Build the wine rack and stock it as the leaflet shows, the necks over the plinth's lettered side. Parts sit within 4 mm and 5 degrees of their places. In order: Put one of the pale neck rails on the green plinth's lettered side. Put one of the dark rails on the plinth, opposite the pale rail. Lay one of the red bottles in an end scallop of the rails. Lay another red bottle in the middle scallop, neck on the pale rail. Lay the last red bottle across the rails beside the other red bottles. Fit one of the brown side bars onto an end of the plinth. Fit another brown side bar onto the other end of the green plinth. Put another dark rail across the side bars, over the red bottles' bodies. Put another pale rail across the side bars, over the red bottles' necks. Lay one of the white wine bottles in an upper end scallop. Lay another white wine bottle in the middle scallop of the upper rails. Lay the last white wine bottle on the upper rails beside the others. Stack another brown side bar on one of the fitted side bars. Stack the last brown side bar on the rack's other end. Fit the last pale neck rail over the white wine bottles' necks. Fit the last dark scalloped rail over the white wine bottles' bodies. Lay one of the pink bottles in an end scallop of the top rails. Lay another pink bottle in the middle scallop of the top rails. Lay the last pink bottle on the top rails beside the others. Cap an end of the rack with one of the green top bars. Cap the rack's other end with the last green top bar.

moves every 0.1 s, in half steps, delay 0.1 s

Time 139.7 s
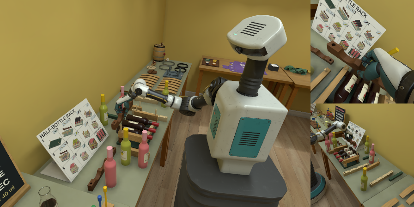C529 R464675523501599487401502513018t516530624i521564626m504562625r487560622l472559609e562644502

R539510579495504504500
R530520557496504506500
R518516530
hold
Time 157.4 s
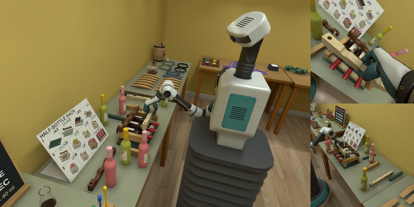C529 R508679531506600497401506513019t515530624i521564625m504563625r488560622l473561609e596667508

R501496497
R500500496502504499500
R500502496503506497500m500493497
hold
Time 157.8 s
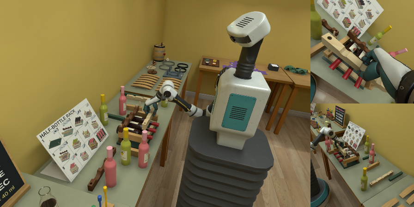C529 R509680531506600498401506515019t515530624i521564625m504563625r488560622l473561609e596667508

R499498498502502499500
hold
hold
hold
hold
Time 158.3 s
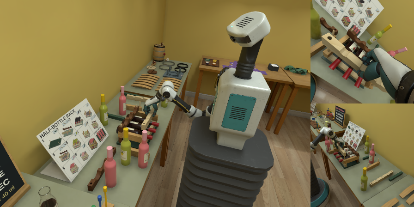C529 R509680531507600499402507516019t515530624i521564625m504563625r488560622l473561609e595667506

R499498498
R499500498
R499502498
R499502498
R499504498
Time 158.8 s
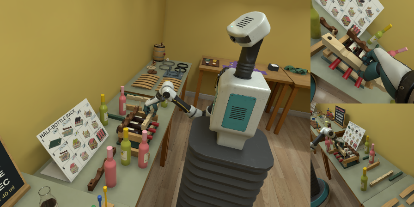C529 R508681531507600499402507516019t515530624i521564625m504563625r488560622l473561609e595667505

R501504497
R501506497
R501504497
R499502498
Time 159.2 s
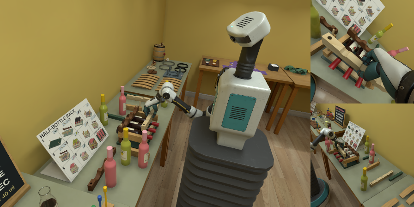C529 R509682531507600499402507516019t515530624i521564625m504563625r488560622l473561609e596668505

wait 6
R499496498
Rm500494498
R501498497502498499500
hold
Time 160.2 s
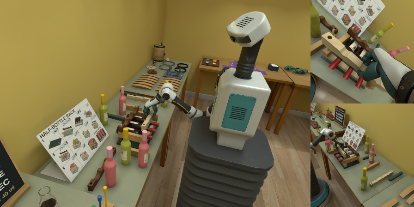C529 R508683532507600499402507516019t515530624i521564625m504563625r488560622l473561609e596668505

R500500496502500499500
R499498496502502499500
hold
hold
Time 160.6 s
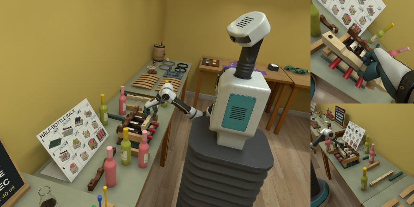C529 R508684531507600500402507516019t515530624i521564625m504563625r488560622l473561609e595668503

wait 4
R499496498
hold
R501498497502498499500
hold
R500498496502500499500
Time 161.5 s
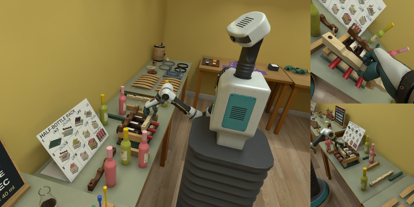C529 R508684531508600501402508516019t515530624i521564625m504563625r488560622l473561609e595668503

hold
R499498498
hold
hold
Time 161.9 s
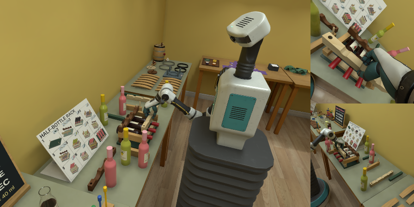C529 R508684531508600501402508516019t515530624i521564625m504563625r488560622l473561609e595668502

R501502497
R501510497
R501522497
R499528498
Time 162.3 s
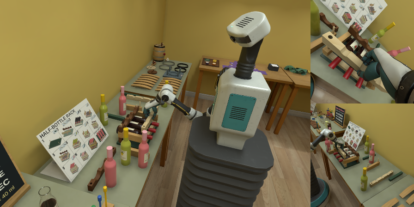C529 R508686531508600501402508516019t515530624i521564625m504563625r488560622l473561609e595669502

R499528498
R501526497
R501522497
R499516498
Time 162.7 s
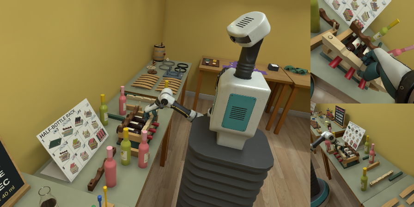C529 R508693531508600501402508516019t515530624i521564625m504563625r488560622l473561609e597669500

R499508498
R501502497
hold
R499498498
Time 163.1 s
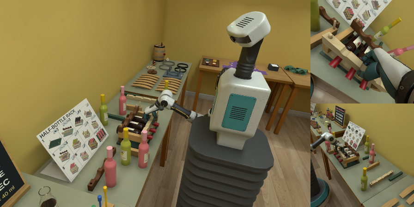C529 R508695531508600501402508516019t515530624i521564625m504563625r488560622l473561609e598669499

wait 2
R499500498t500518494i500489496m500495498r500496498
Rt500506498i500496499m500498499r500499499
Rt500499500i500501500m500501500r500501500l500501500
Rt500497500i500503500m500504500r500503500l500504500
R501498497t500496500i500505500m500506500r500505500l500506500
Rt500494500i500508500m500508500r500510500l500511500
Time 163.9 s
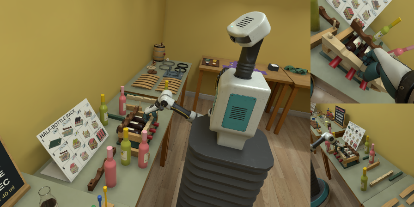C529 R508695531508600501402508516023t515527624i521566625m504564625r488561622l473563609e598669499

Rt500496500i500506500m500505500r500509500
Ri500501500
R499492498
R499470498
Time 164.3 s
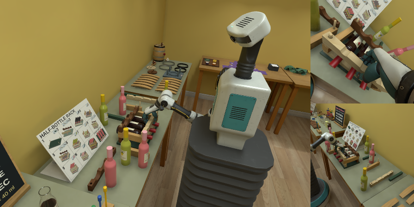C529 R509695531508600501402508516034t515523624i521573625m503571625r488571622l473573609e598669499

R499446498
R499436498
R498442501496504501500
R487460505490512508500
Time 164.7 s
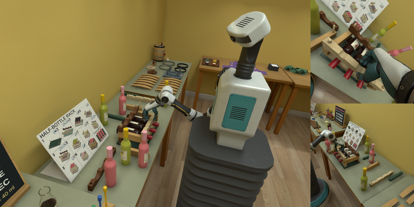C529 R509686531508600501402508516034t515522624i521571625m503571625r488572622l473573609e596669502

R475480512485520512500t500494500i500507500m501507500r500507500l500507500
R458488520482524515500t500482500i500519500m501516500r500517500l500518499
R448490526480524516500t500479500i500521500m500517500r500517501l500520498
R442492529480524516500m500515500r500515500
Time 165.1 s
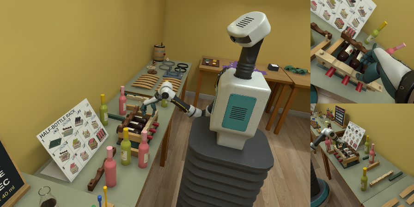C529 R503681534500600491404502528047t515516624i521578625m504578626r488579622l472582610e594667508

R439492530480524516500t500493500
R437492531481522518500i500501500
R439492532481522518500
R444492532483522517500
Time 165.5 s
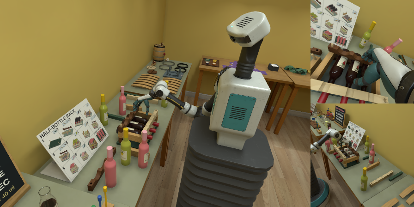C529 R490679540486596477410497543077t515501624i521593625m504593626r488593622l473593608e588664512

R451492528484520515500
R471494513491512510500
R490496502
hold
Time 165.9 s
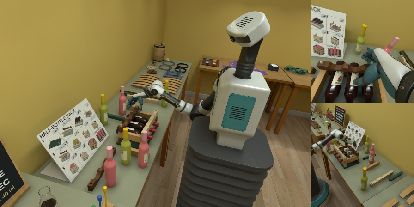C529 R479678546473591469417494555077t515501624i521593625m504593626r488594622l473593608e582662514

hold
R503496497500500500500
hold
B503498500
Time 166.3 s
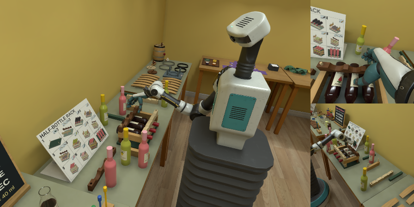C529 R479678545472591469417494556077t515501624i521593625m504593626r488594622l473593608e582662514

B512494500
B523488500
B532483500
B535481500
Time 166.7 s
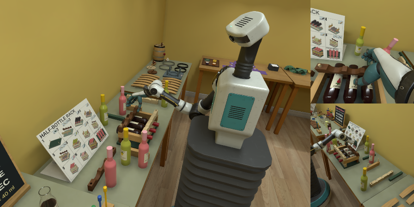C529 R477677548472591470417493556077t515501624i521593625m504593626r488594622l473593608e579662518

B533482500
B525486500
B513493500
R510488488
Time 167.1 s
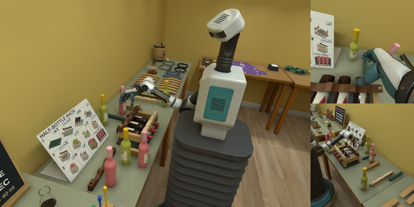C529 R463680561473591469417494556077t515501624i521593625m504593626r488594622l473593608e568662529

hold
hold
hold
hold
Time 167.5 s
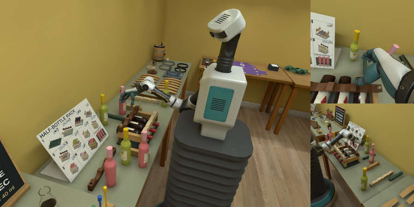C529 R465678559472591470417493556077t515501624i521593625m504593626r488594622l473593608e567662529

hold
hold
hold
hold
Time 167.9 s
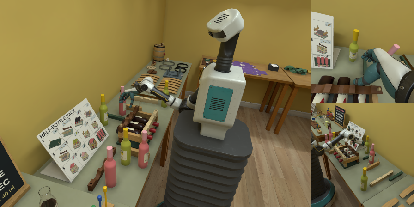C529 R463679561473591469417494556077t515501624i521593625m504593626r488594622l473593608e567662530

hold
R480500510492510507500
R459506522482520515500
R451508528477522519500
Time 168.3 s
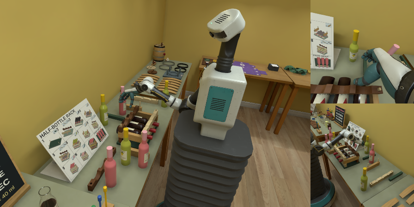C529 R462678561470590468419493558077t515501624i521593625m504593626r488594622l473593608e566662530

R452508527478522521500
R454506526480524521500
R455506524479524519500
R457506523477524519500
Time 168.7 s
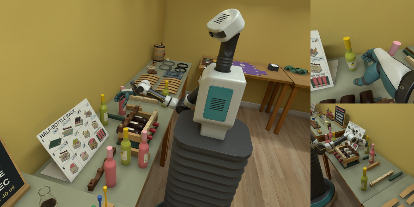C529 R451681567452578461430493572077t515501624i521593625m504593626r488594622l473593608e561660530

R460508520478522521500
R470510516478522521500
R476510511479520519500
R487506505487512511500
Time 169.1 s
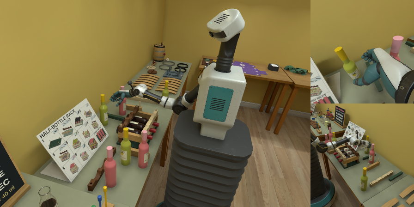C529 R442682572435563458444497583077t515501624i521593625m504593626r488594622l473593608e556658529

R496500500495506504500
hold
hold
hold
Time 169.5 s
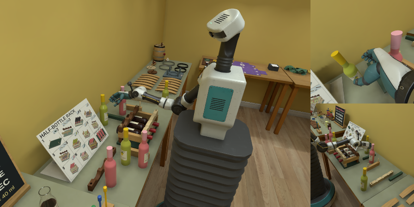C529 R440683573429557458449500586077t515501624i521593625m504593626r488594622l473593608e555658528

hold
R479524484
R458550473
R447560467
R449554468
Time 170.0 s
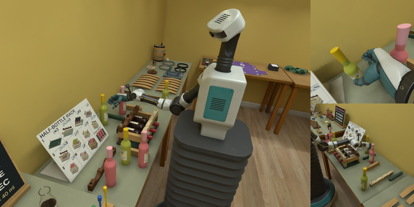C529 R435689570430557458449500586077t515501624i521593625m504593626r488594622l473593608e550657525

R459546471
R470534477
R479524484
R487514488
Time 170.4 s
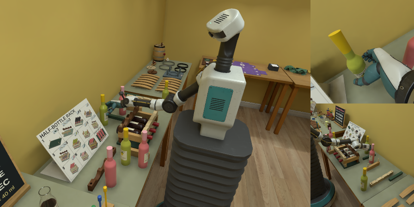C529 R426700565430557458449500586077t515501624i521593625m504593626r488594622l473593608e538650522

R493504494
hold
R501496497
hold
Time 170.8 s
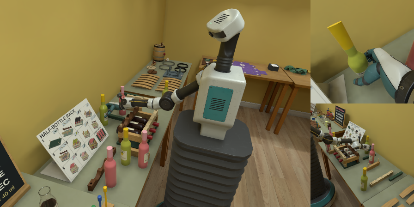C529 R423702564429557458449500586077t515501624i521593625m504593626r488594622l473593608e534647522

hold
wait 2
R503494497
R503492497
hold
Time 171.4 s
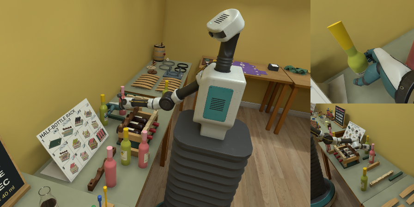C529 R424702564429557458449500586077t515501624i521593625m504593626r488594622l473593608e534647522

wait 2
Rt500505500i500494500m500495500r500495500l500495501
hold
Ri500494500m500495500l500494501
Rt500504500i500494500m500495500r500495500l499499499
